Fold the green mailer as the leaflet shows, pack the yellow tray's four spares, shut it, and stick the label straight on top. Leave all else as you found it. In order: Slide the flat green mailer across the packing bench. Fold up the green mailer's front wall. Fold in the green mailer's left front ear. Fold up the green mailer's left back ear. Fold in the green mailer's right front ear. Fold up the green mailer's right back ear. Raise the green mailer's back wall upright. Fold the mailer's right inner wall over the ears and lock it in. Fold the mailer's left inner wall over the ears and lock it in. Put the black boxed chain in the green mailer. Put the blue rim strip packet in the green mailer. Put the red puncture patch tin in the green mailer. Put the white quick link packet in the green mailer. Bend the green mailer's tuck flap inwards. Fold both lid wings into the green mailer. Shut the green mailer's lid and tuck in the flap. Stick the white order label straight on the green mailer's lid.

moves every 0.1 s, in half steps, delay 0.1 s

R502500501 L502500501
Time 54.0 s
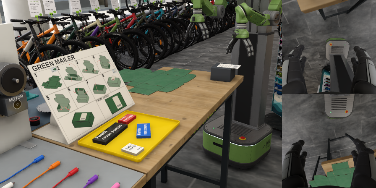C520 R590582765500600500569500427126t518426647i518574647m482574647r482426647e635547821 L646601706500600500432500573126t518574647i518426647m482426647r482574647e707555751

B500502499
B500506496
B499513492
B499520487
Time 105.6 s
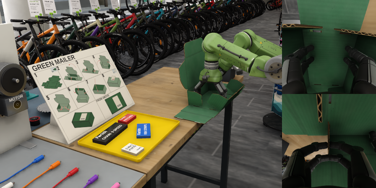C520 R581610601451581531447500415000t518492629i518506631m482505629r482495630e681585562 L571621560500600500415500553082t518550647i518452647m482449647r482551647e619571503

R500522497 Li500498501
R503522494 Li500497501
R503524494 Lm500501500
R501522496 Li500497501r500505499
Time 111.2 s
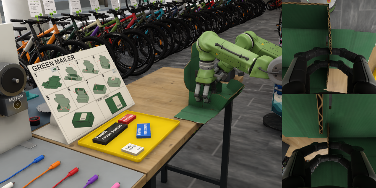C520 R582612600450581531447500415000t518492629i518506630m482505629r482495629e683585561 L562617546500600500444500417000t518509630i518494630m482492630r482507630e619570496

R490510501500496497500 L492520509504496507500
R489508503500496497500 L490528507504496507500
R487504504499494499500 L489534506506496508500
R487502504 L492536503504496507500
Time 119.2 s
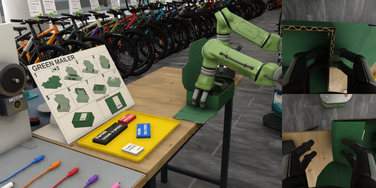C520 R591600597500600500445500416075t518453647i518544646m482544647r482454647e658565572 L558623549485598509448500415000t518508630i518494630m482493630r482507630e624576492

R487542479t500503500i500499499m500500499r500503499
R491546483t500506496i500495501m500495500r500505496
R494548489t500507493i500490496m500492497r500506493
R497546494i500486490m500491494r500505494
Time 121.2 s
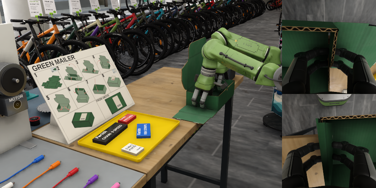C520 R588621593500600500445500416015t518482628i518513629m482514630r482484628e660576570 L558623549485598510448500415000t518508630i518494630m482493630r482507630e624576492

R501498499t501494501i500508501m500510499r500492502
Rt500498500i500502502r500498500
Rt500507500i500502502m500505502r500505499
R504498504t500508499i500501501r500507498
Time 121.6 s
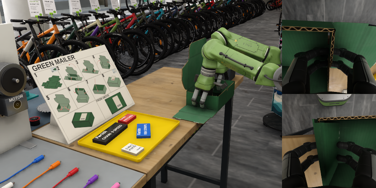C520 R588621592500600500446500416036t519474631i518526630m482527628r482474632e660576569 L558623549485598510448500415000t518508630i518495630m482493630r482507630e624576492

R507498507m500502502r500507498
R507500507t500498499r500506499
Rt500496500r500505500
R503498503t500496500r500505500
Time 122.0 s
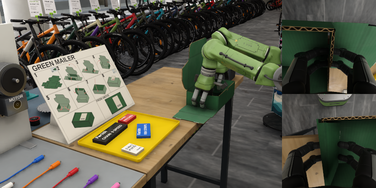C520 R589621593500600500446500416032t519481631i518528631m482530630r482482630e660576570 L558623549485598510448500415000t518508630i518495630m482493630r482507630e624576492

Ri500499500r500505500
Rt500502499i500494498m500495499r500504498
Rt500508496i500485493m500486495r500512492
Rt500513493i500477489m500479491r500519487
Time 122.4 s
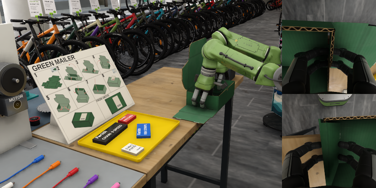C520 R589621594500600500445500416035t519477630i518528631m482529630r482486631e660576570 L558623549485598510448500415000t518508630i518495630m482493630r482507630e624576492

Rt500511494i500480490m500482491r500519487
Rt500506498i500486493m500488495r500517490
Rt500503500i500490495
Rt500506500i500489496m500491498r500519491
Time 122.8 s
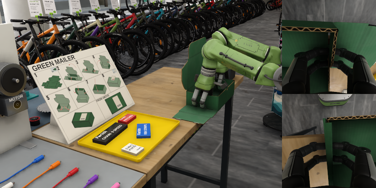C520 R589621594500600500445500416007t519490624i518512625m482513624r482491626e660576570 L558623549485598510448500415000t518509630i518495630m482493630r482507630e624576492

Rt500506499r500520490
Rt500506498m500490496
Rt500506496i500488493r500520487
Rt500504497i500491494m500492495r500515490
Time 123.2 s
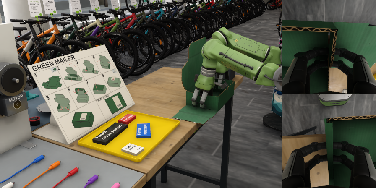C520 R589621595500600501445500416005t519491627i518512627m482513627r482492629e660576570 L558623549485598510448500415000t518509630i518495630m482493630r482507630e624576492

Rt500501499i500497498m500497498r500506497
Rt500499500i500501500m500501500r500499500
Rt500498500
Rt500498500i500502500m500502500r500498500
Rt500498500i500503500m500503500
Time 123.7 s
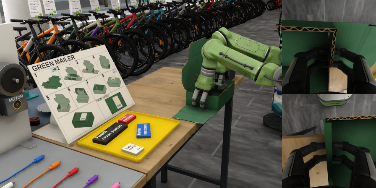C520 R589621594500600500445500416009t519489627i518513628m482514627r482489630e660576570 L558623549485598510448500415000t518508630i518495630m482493630r482507630e624576492

Rt500494501i500506501m500506501r500494500
Rt500492502i500506502m500506502r500490500
Rt500493502i500504502m500504503r500489500
Ri500502502r500494501
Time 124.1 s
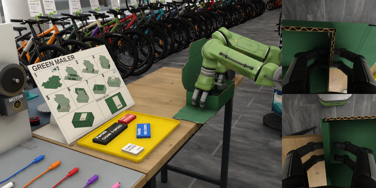C520 R589621594500600500446500416022t519481629i518519629m482520628r482482630e660576570 L558623549485598510448500415000t518508630i518495630m482493630r482507630e624576492

R501494501t500499501i500501501r500499500
R501470501r500501500
R503442500
R501428499
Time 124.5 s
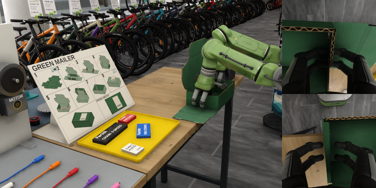C520 R589616594499600500446500416025t519479630i518520630m482521630r482478630e660575570 L558623549485598510448500415000t518508630i518495630m482493630r482507630e624576492

R504430501501500499500t500501500m500499500r500502500
R510456513511500491500t500502499i500497499m500497499r500503499
R517488523521500484500t500501500i500500501m500499500r500501500
R513502518518500487500m500500501
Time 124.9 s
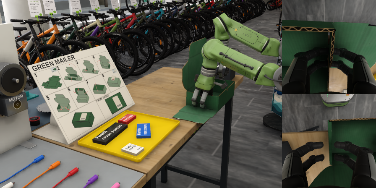C520 R590605596503600506446507416023t519480630i518519630m482520630r482480630e658569570 L558623549485598510448500415000t518508630i518495630m482493630r482507630e624576492

Ri500501501
hold
hold
R507508507500498500500
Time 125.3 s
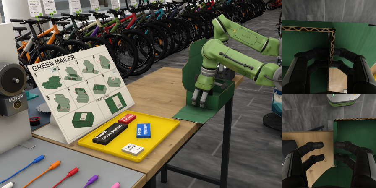C520 R591605598507599512446514417023t519480630i518520631m482520631r482480630e657568570 L558623549485598510448500415000t518508630i518495630m482493630r482507630e624576492

R510516513
R507522510500498500500
R501522504e501506501
R503528500e503508500
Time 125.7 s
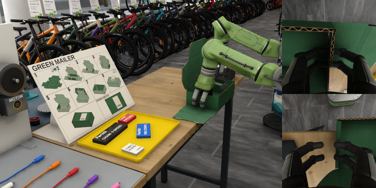C520 R592608599506599512447513416022t519480630i518518629m482519629r482480630e658569570 L558623549485598510448500415000t518508630i518495630m482493630r482507630e624576492

R504534501e504510499
R506534503i500504504m500504503
R507532504i500506506m500506505
Ri500508508m500507507
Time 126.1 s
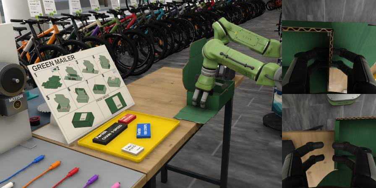C520 R591609599505599511447512416018t519480630i518515625m482515626r482480630e658569570 L559623549485598510448501415000t518508630i518495630m482493630r482507630e624575492

Ri500510509m500508508
Ri500511510m500509509
Ri500512510m500510509
R509528506i500513511m500511509
R507510504i500514511m500512509
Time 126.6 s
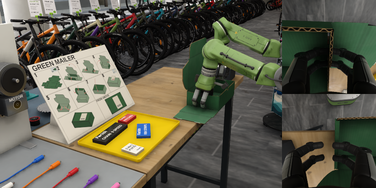C520 R591609599504599511447512416019t519480630i518515626m482516627r482480630e658569570 L559623549485598510448501415000t518508630i518495630m482493630r482507630e624575492

R507490504i500515511m500513509
R504480501m500511507
R500476494499500499500e500472497 Le500502500
R493484482489500506500m500500499e503482503
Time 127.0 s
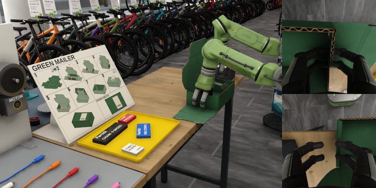C520 R592606600506599511447513416029t519480630i518526636m482526636r482480630e658567570 L558623549485598509448500415000t518508630i518495630m482493630r482507630e624576492

R489498475480500514500i500494495m500493495e507500507 Lt500491495i500515489m500516490r500483488
R491520480483500511500i500490493m500492494e510514504 Lt500497498i500506496m500506497r500493496
R497536492 L504498499t500501500i500499500m500501500r500500501e497496503
R501546499 L507468496m500499500r500501500e499488501
